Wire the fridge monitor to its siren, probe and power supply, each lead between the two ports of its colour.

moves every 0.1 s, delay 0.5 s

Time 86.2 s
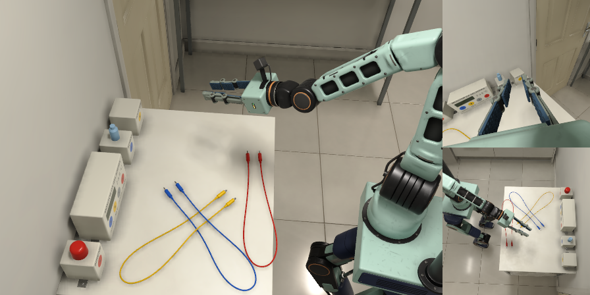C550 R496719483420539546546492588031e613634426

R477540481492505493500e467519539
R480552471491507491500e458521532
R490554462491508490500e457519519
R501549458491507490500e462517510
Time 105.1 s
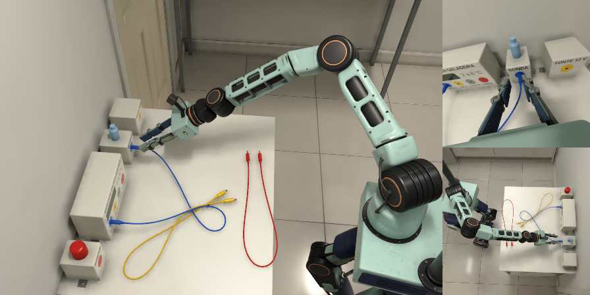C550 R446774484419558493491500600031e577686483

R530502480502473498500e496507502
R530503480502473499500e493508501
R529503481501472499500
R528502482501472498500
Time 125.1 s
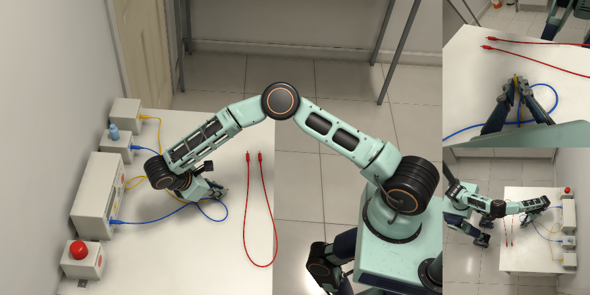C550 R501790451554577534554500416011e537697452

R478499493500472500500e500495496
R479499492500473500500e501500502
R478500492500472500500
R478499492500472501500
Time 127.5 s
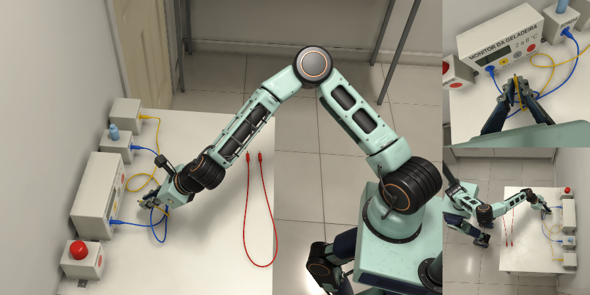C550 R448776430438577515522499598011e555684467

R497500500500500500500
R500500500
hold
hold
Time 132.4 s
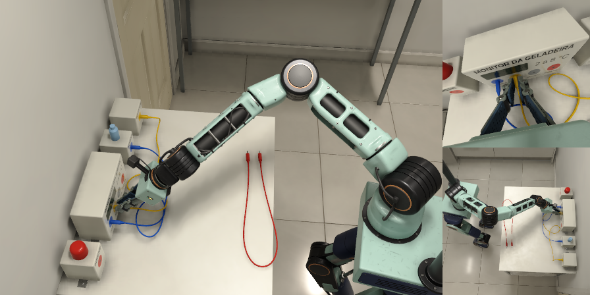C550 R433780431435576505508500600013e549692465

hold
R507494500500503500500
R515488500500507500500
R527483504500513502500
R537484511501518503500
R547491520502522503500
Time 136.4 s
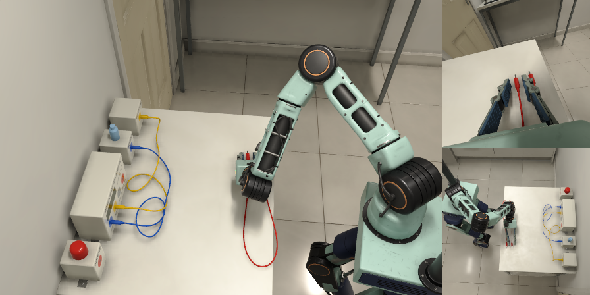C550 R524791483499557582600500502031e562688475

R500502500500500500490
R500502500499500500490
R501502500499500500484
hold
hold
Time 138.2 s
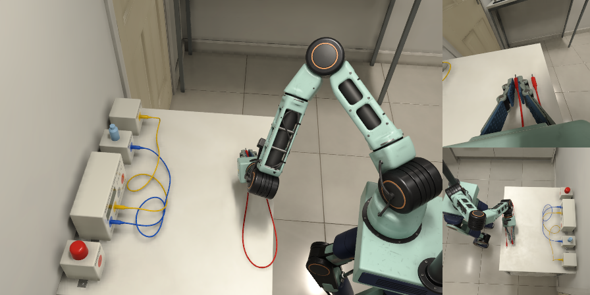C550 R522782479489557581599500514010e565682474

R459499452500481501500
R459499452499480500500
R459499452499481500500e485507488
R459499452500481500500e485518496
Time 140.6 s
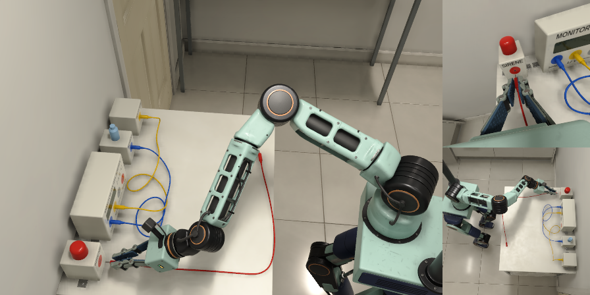C550 R436780388418558506508500600010e535695446

R496500501
R492500502e499506502
R492500502e499509504
R493500502e499508503
R492499501e499505501
R493500500e498506500
R495500501
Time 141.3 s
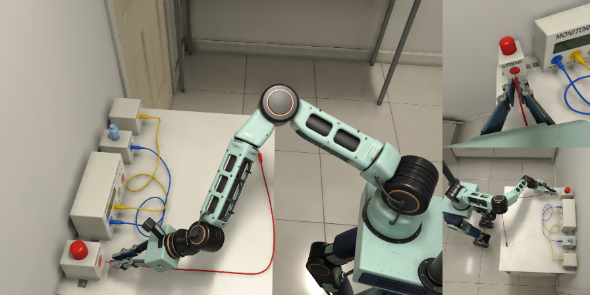C550 R436780388418557507508500600010e535695446

hold
hold
R493499502
R488499502e498508500
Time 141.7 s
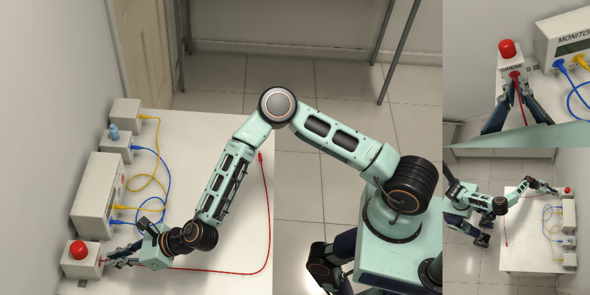C550 R432780388419558506508500600010e534699447

R486498502e497513501
R485498502e497514501
Re498509500
R490498502500500503500
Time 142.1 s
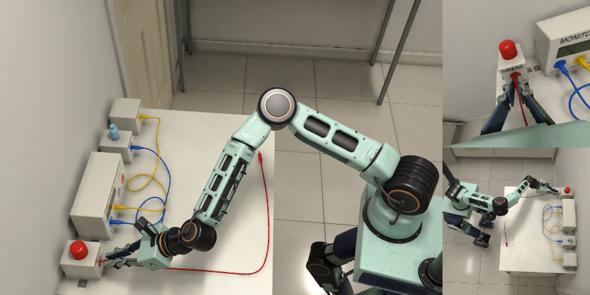C550 R431780388419558506508500600010e534699447

R496499501
R501500501
R502500501
hold
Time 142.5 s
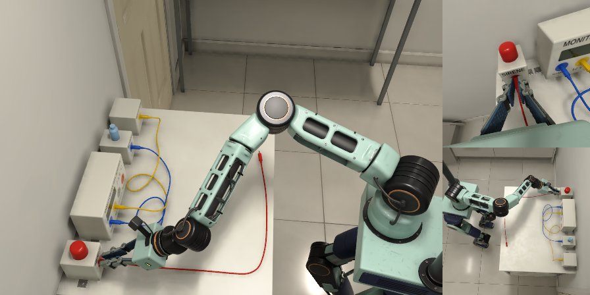C550 R429780388420559507508500600010e533703448

hold
R501500500500501500520
hold
R501500500
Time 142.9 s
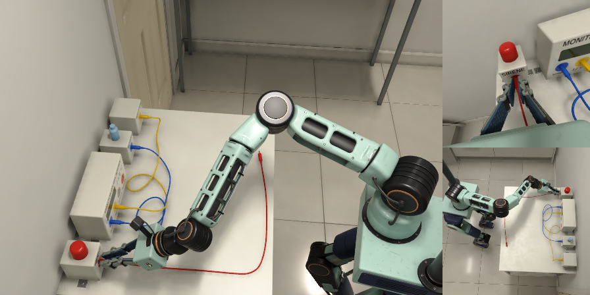C550 R429780388418557506508500600010e534704449

hold
hold
hold
hold
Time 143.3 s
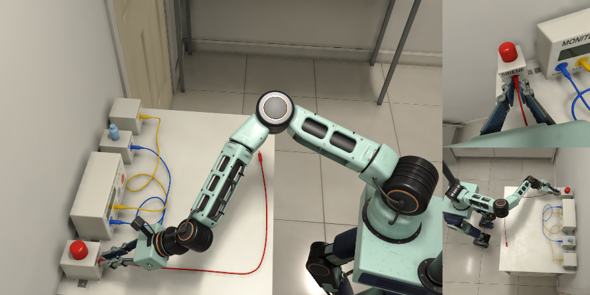C550 R429780389418557507508500600017e534704449

hold
R505494500500502500500
R512487501500506500500
R523482506500511500500
R532482514500515500500
R539490527500516500500
R544498537500517499500
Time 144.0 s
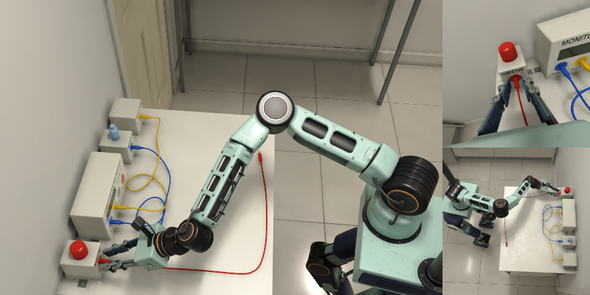C550 R430780389418557507508500600031e534704449

R546503543500518499500
R546503542501518500500e510496515
R546503542501517500500
R547504543500518499500
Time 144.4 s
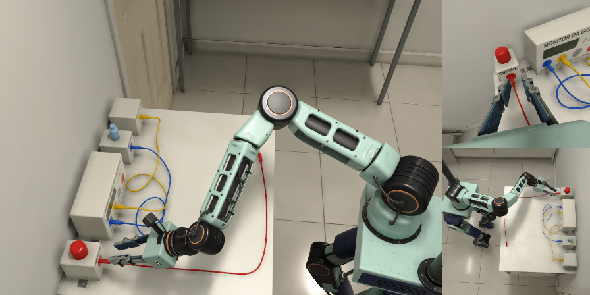C550 R441773393420557521525501597031e536696449

R546504542500518499500
R546503542500518499500
R547503543501518499500e513486508
R546503542501518499500e514485508
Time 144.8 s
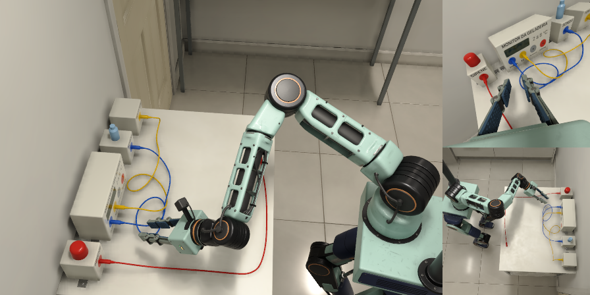C550 R461774410428557540548501587031e541694457

R547503542500518499500e516492513
R546503542500518500500e517494515
R547503543500518500500e518484508
R546503541500517499500e520485508
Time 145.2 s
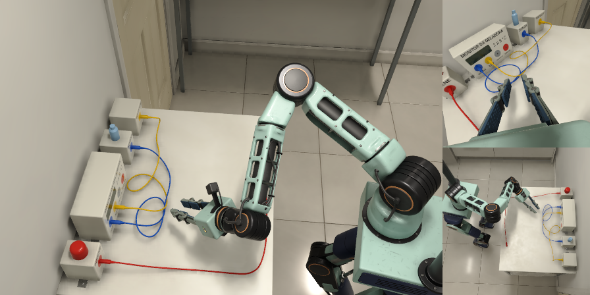C550 R478775427438557554566501575031e546692462

R547502542501518499500
R547503542500518499500
R543505538500517499500
R540507535500516500500
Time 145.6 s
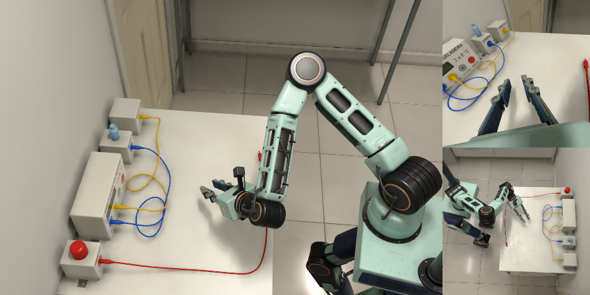C550 R498776445454557568583501556031e553687467

R532512528500513500500
R525517522500511499500
R517517514501509499500
R509514508501506500500
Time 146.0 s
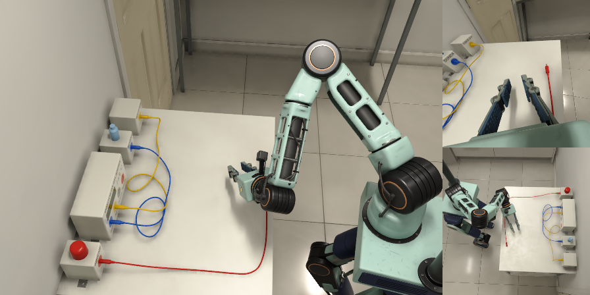C550 R518777463473558577594501533031e563682473

R504508503
hold
hold
hold
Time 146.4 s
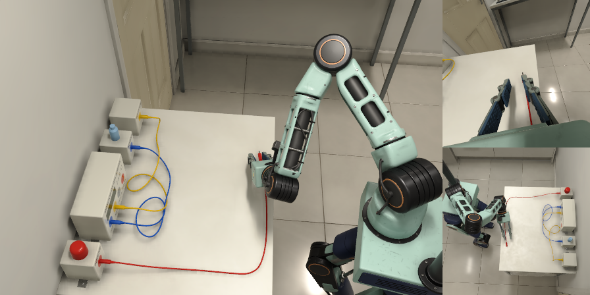C550 R533783476490558581599500512031e570686479

hold
R500505505
R499510511499500499500
R499512513
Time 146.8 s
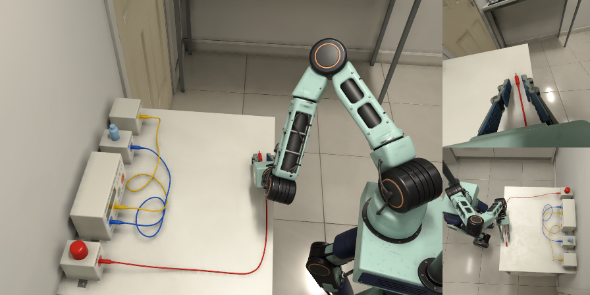C550 R535785478493557582600500508031e569687480

R500510510
R500508507
R500507505
R499504502
R499504502500500500490
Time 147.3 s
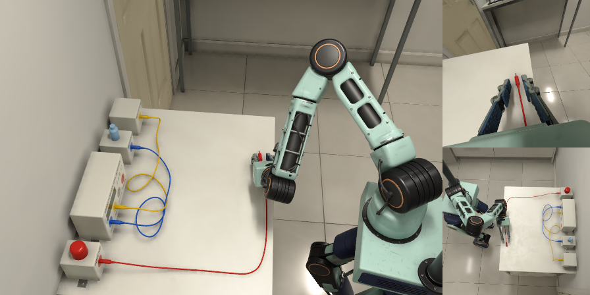C550 R535788481494558581600500508031e570689481

R499504502500500500490
R500504501499500500490
R500504500499500500490
R500504500499500500490
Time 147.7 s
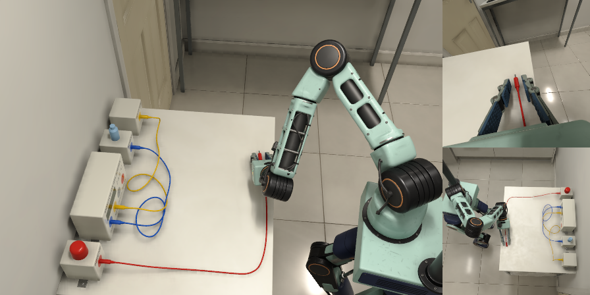C550 R535791483493557582600500508031e570690482

R499503500499500500494
R499503500499500500494
R499503500499500500494
hold
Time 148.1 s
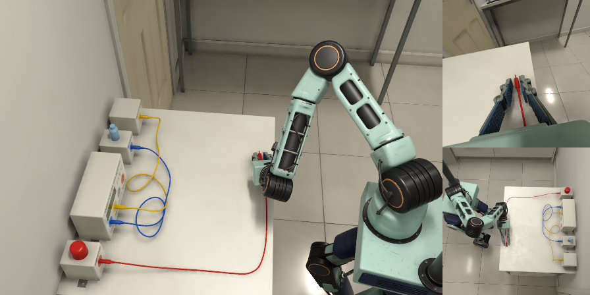C550 R534791483493557582600500508020e570690482

hold
hold
hold
R500495498499498500500
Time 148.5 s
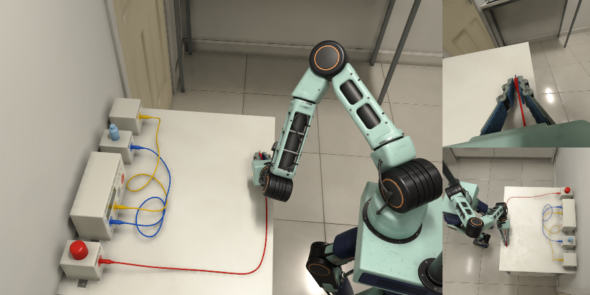C550 R535791483494557582600499508011e570691482

R499486497499495500500
R493473494500490501500e517474497
R484466490500485501500e520467493
R467474487500481500500e512474491
R451486484500477500500
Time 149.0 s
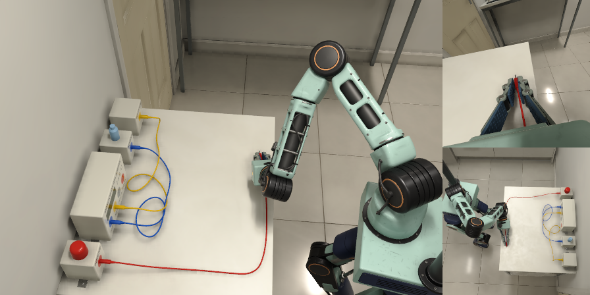C550 R535791483494557582600499508010e571690482

R442495482501475500500
R441497481500475500500
R441498482500476501500
R442498482500476501500
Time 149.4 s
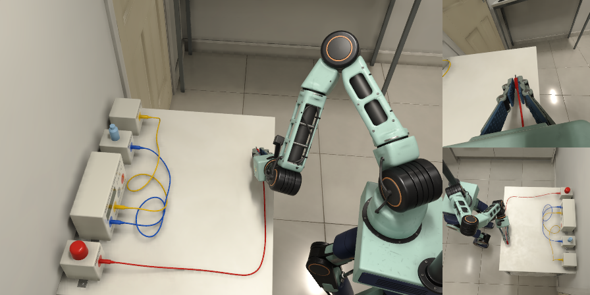C550 R531781481482558579598500522010e577680480

R442499482500475501500
R442499482499475501500
R442499482499475500500
R442498482500475500500
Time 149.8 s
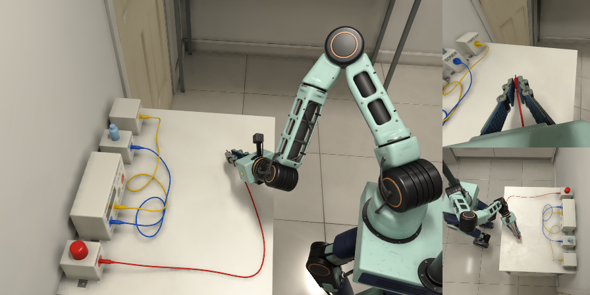C550 R508777473456558569584499554010e576676477

R444499482500476501500
R446500483499477501500e495521510
R454504487499480500500e495524511
R462507492500483501500e494525510
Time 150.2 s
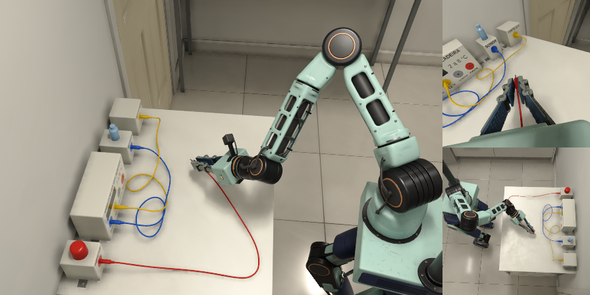C550 R483777465435558549560500580010e574677477

R472510496500487501500e495525509
R479510500500492501500e495522507
R484507502
R488504501500499500500
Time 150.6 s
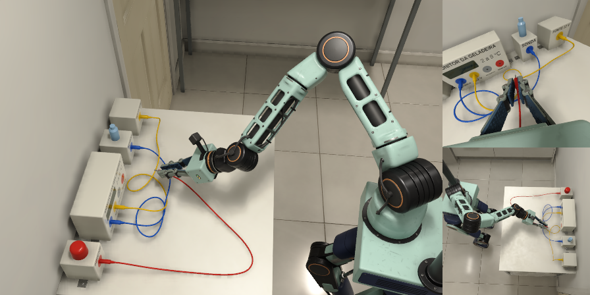C550 R459776457422558524529500596010e572682478

R493502501
hold
hold
hold
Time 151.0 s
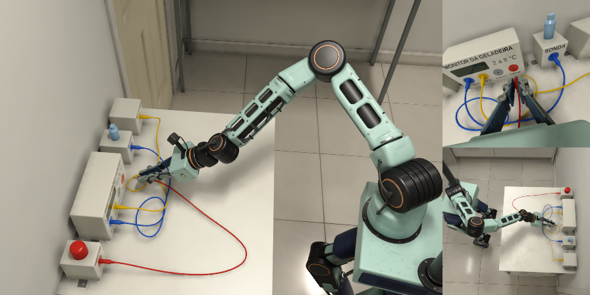C550 R445779455418557508509500600010e569691481

hold
hold
hold
R496499499
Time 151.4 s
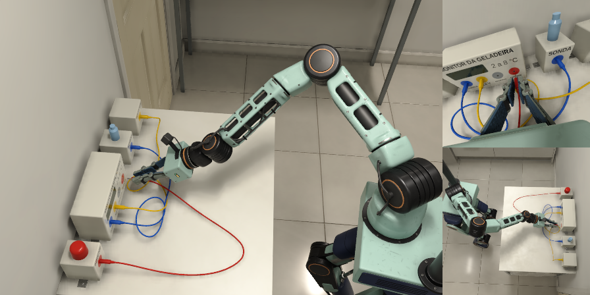C550 R442780455418557507508500600010e566693480

R492499498
R491500499
R493500501
R493500501
R493500500
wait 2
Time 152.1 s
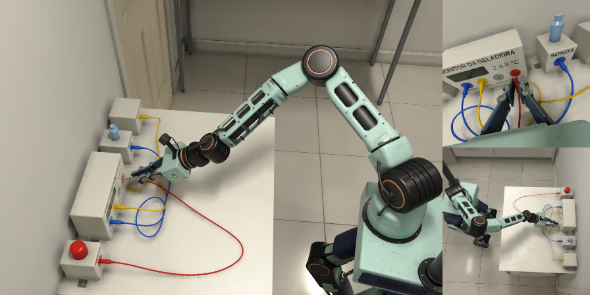C550 R439780455418557507508500600010e564693479

R493499501
R489498501
R486498501
R485497501
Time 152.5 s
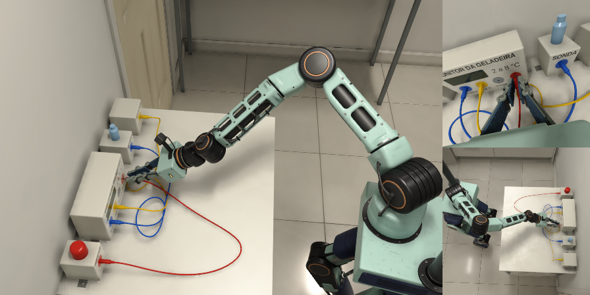C550 R437780455419558507509500600010e563692478

R486497501
R490498500500500502500
R496499500
R501500499
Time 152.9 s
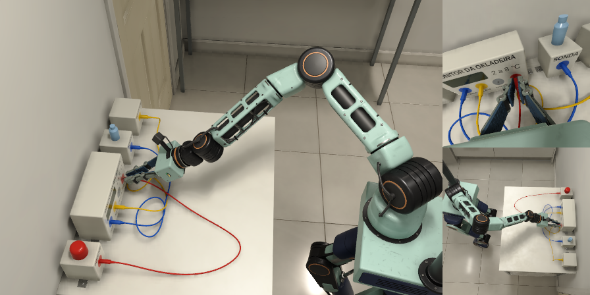C550 R436780455419558507509500600010e562692477

R502500499
hold
hold
R500500500500500500500
